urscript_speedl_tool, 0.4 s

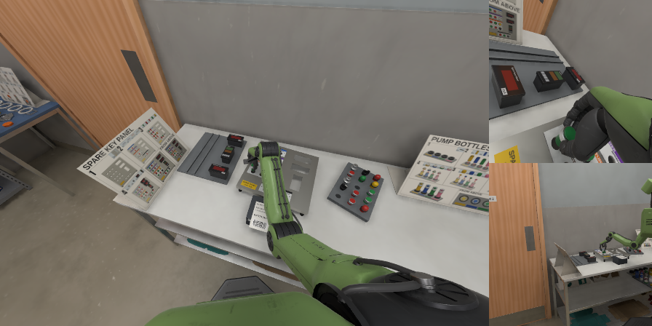R 43 609 504, 0 100 0, -25 0 97, 22, tips 15 28 124, 24 64 125, 5 66 125, -10 43 56. Base. Camera 721, 0 76 65, 100 0 0

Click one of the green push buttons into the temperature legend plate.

speedl(in_tool([-0.001, 0.001, 0.008, 0.00, 0.00, 0.00]), a=5)
rq_move(236)
set_thumb([0.000, 0.000, 0.000])
set_index([0.000, 0.000, 0.000])
set_middle([0.000, 0.000, 0.000])
set_ring([0.000, 0.000, 0.000])
set_base([0.000, 0.000, 0.000])
